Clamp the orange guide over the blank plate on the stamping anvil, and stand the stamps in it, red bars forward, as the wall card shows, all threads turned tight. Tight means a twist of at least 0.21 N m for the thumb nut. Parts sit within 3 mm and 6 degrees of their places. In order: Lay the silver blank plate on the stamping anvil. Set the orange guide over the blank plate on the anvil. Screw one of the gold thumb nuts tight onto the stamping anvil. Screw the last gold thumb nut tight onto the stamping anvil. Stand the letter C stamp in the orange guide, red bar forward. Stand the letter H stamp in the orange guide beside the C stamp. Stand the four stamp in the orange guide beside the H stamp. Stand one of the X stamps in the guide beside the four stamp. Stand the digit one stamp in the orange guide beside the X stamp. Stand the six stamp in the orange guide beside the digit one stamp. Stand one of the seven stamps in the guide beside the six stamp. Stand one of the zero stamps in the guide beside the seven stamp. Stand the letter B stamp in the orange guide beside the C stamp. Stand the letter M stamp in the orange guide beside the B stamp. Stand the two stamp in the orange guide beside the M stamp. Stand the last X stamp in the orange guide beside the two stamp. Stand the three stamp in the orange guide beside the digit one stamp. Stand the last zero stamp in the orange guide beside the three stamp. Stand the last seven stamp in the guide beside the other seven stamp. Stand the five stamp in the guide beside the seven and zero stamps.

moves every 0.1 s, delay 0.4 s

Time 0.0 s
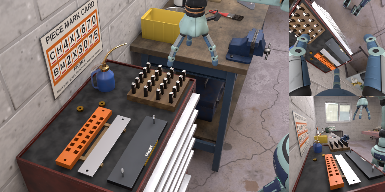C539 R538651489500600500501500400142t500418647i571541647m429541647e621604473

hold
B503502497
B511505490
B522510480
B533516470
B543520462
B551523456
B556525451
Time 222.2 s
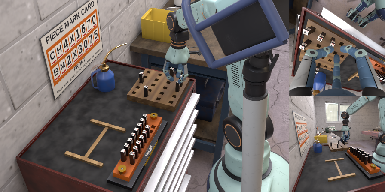C539 R530704532500600498462498408021t500482646i516509647m484509647e564603463

hold
hold
R500506499t500505500i495497499m505497499
R500512499
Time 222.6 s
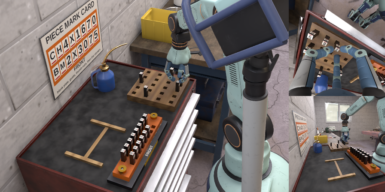C539 R531707535500600499462499408021t500482646i516509647m484509647e563603465

R500512499i495497500m505498500
R500509500t500505500i498499500m502499500
R500506500t500502499i495498498m505499498
Rt500504497i492496495m509496495
Rt500504497i491495495m510496495
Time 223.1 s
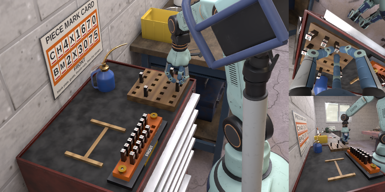C539 R531710534500600499462499408013t500486647i513507647m487506647e562604467

R500499500i491496495m509496495
R500491500i491497496m509497496
R500480500
R499468498i491498496
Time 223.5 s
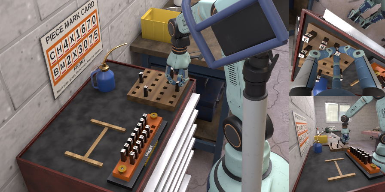C539 R531712534500600499462499408011t500488646i513506647m487506647e562604467

R497461495
R493464485
R488472473
R482485462
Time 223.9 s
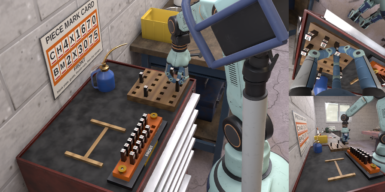C539 R531708534500600499462499408011t500488645i513506646m487506646e563603465

R479495455
R478499452
R478500451498499501500
R478500451
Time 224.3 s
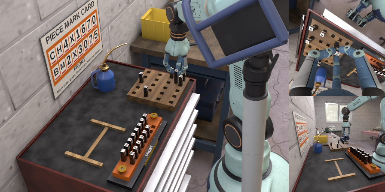C539 R528693528500600500462500408011t500488645i513506646m487506647e567601456

R477501451
R477501452
R478500453498500501500
R478501454
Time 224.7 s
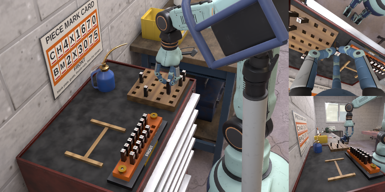C539 R520692507500600500462500407011t500488645i513506646m487506647e574600447

R480505457
R485513468
R490519479
R495518490
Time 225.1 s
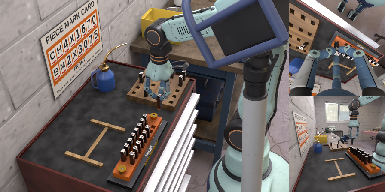C539 R510692486500600499462499407011t500488645i513506646m487506647e581600446

R498514496
R500507499
hold
hold
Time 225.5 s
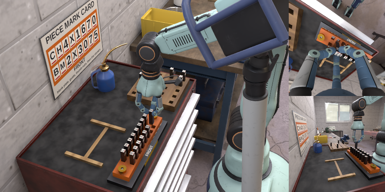C539 R504698471500600498462498407011t500488645i513506646m487506647e580600450

Rm510498496
hold
hold
R500502501498499501500t500503499m510497495
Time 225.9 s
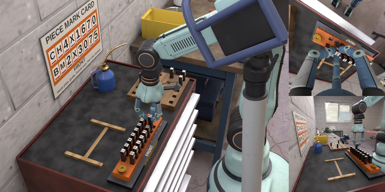C539 R504700471500600498462498407011t500488645i513506646m487506647e579600450

R501505502496498503500
R501508501
R500510500
R500512500
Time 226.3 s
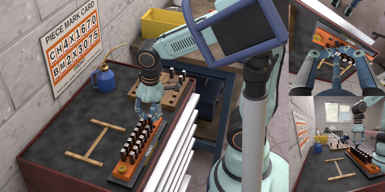C539 R504701471499600497463497407011t500488645i513506646m487506647e579600450

R500511500
R500508500
R500505500i490498495
R500503500i490498496
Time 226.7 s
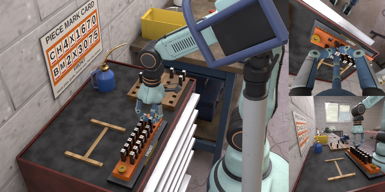C539 R504704471497600494464493407011t500488646i513506646m488506646e578600450

hold
hold
R501501500500499500500t500502499i493498497m507498497
Rt500501500i497499499m503499499
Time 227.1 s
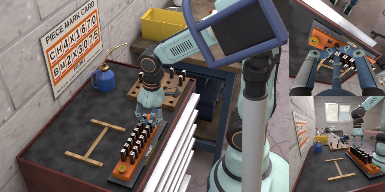C539 R504708471497600494464493407011t500488646i513506646m488506646e576600451

R501500500t500499500i501500500m499501500
R501498500t500496500i503502500m497502500
R500492501
R500485505
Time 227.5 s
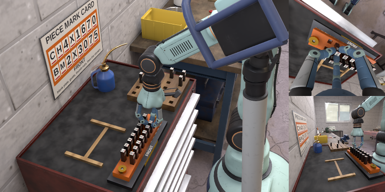C539 R504708471497600494465493407011t500488646i513507647m488506646e576600451

R504486517t500498500
R508492531t500498501
R512497543500501499500t500498501m500501500
R513500550501501499500
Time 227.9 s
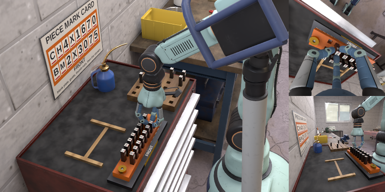C539 R504706471497600494465493407016t500485646i515508647m485508647e577600451

R514501554502501499500t500499500
R515501554
R516501554502500499500
R515501554503500498500i500501500
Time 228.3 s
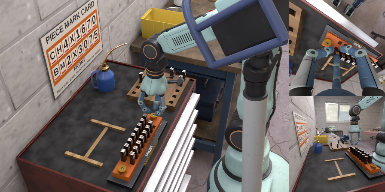C539 R508702486497600493464493407019t500483646i516508647m484508647e574600450

R515500555
R515500555502501499500
R515501554503501499500
R515501554
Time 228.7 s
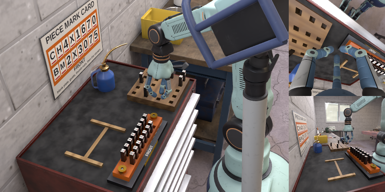C539 R514702510498600495464494407020t500482646i516509647m484509647e566601456

R515501553502501499500
R514502552502501499500
R512505544502500499500
R509508535
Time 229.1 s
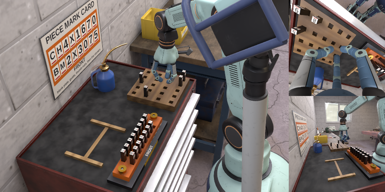C539 R519702531499600497463497407020t500482646i516509647m484509647e561604465

R505510520
R503510510
R501506503
hold
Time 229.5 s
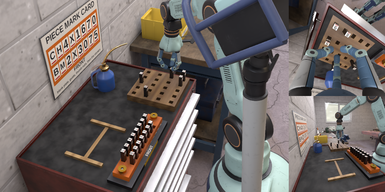C539 R525703552500600498462498407020t500482646i516509647m484509647e557608479

hold
hold
hold
R499506500t500504500i496497500m504498500
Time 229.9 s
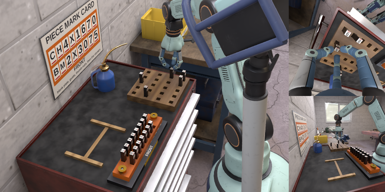C539 R526707558500600499462499407020t500482646i516509647m484509647e556611484

R499512499
R499512499t500504500i496497500m504497500
R500508500t500504500m502499500
Rt500502499i495498498m504498498
Rt500504497i491496495m509496495
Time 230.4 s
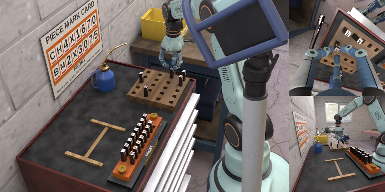C539 R526708558500600499462499407019t500483646i515509647m485509647e556611485

Rt500504497i490496494m510495494
R500499500i490496495m510496495
R500490500i491497496m509497496
R500480500
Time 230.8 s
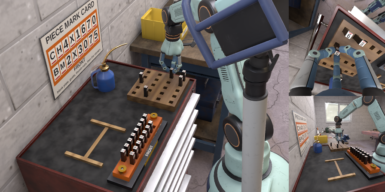C539 R526712558500600499462499407013t500487646i514507647m487507647e555612486

R499468498
R498460494i490497496
R495464482
R492474469
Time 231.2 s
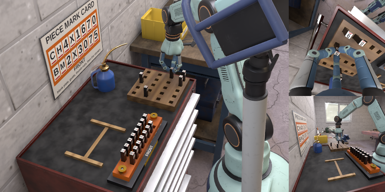C539 R526710558500600499462499407011t500487645i513506646m487506646e555611485

R489486458i490498495m510498495
R487495451499500500500
R486499447
R485500447t500503499m510498496
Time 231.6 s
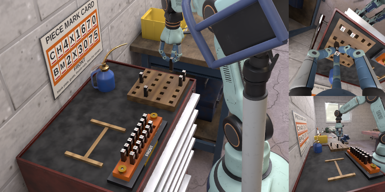C539 R525695554500600500462500407012t500487645i513506647m487506646e558608478

R485500447498500501500
R486500447
R486500448
R486500448m510497495
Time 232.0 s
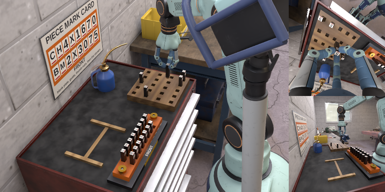C539 R520692534500600500462500407011t500487645i513506646m487507646e563603463

R486500447
R486500447498499501500
R486501450
R487504454m510498496
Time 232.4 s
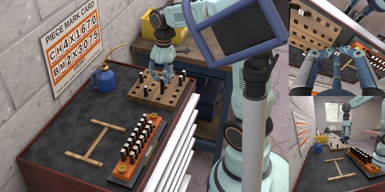C539 R514692511500600499462499407012t500487645i513507646m487507647e570600451

R490512464t500502499
R493519477
R496519488
R499513496m511498495
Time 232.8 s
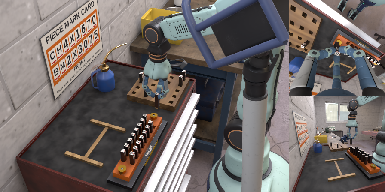C539 R508692486499600499463498407012t500487645i513507646m488507646e581600447

R500506500
hold
hold
hold
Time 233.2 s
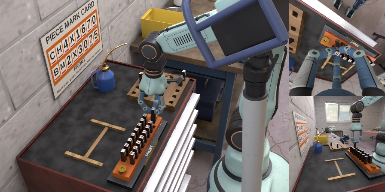C539 R506699477499600498463498407012t500487645i513507646m487507647e580600449

Ri489498495
hold
hold
R500502500499500500500
R500504500
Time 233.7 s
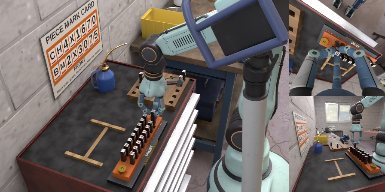C539 R506700477499600497463497407012t500487645i513507646m488507646e579600449

R500508500t500501499
R500510500
R500511500
R500511500t500501500
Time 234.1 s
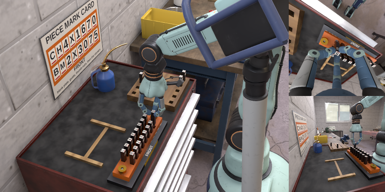C539 R506701477499600497463496407012t500487645i513507646m488507646e579600449

R500509500
R500505500
R500502500
hold
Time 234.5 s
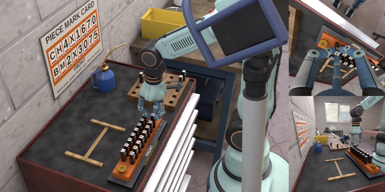C539 R506705477499600496463496407012t500487645i513507646m488507646e577600450

hold
hold
R500500500t500501500i494499498m506499498
Rt500501500i499500500m501500500
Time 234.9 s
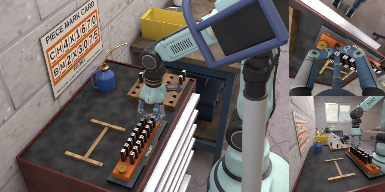C539 R506707477499600497463496407012t500487646i513507646m488507646e575600451

R501500499t500498500i502501500m498501500
R501498499t500497500i502501500m498501500
R501494500t500497500
R500488500
R500480500
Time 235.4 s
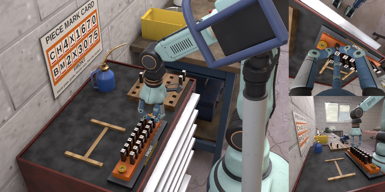C539 R506707477499600497463496407013t500487646i513507647m487507647e575600451

R500477500t500499500i501501500m499501500
R500485500
R500495500t500498501
hold
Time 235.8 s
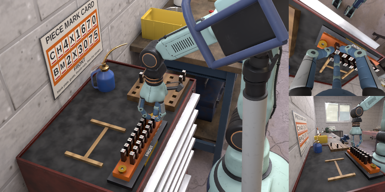C539 R506705477499600497463496407017t500484646i515508647m485508647e577600450

hold
R498492501t500488500i510506500m490506500
R496483502t500477500i520512500m480512500
R494474503t500470500i528517500m471517500
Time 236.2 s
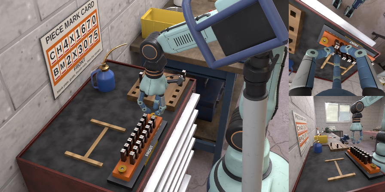C539 R507698477499600497463496407019t500483646i516509647m484509647e580600449

R492468503t500475500
R492468503i514508499
R494473503
R496481502
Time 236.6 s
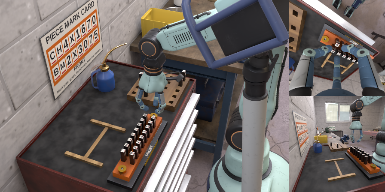C539 R506695477499600497463496407038t500472647i523513647m477513647e581600448

R497489501
R498495501
hold
R500500500
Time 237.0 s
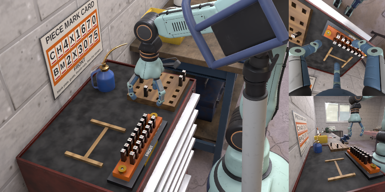C539 R503681478499600497463497407088t500448647i545526647m455526647e582600448

hold
hold
hold
hold
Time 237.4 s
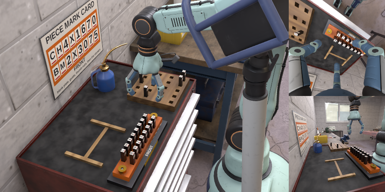C539 R502678479499600497463496407090t500447647i546526646m454527647e581600448

hold
hold
hold
hold
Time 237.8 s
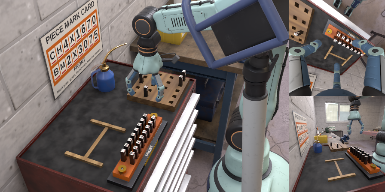C539 R502678479499600497463496407090t500447647i546526646m454527647e581600448

hold
hold
hold
hold
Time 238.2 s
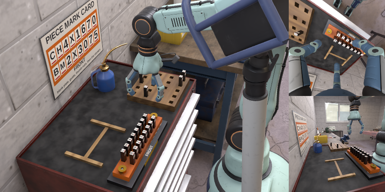C539 R502678479499600497463496407090t500447647i546526646m454527647e581600448

done
